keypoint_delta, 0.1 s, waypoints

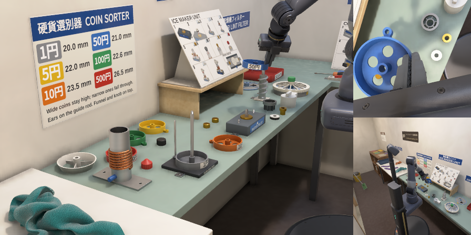R 348 357 1650, -10 87 47, 99 9 5, 3. Base. Camera 586, 0 33 94, 100 1 0

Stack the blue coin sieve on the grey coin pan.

R486500476492503492482502495 B500500500
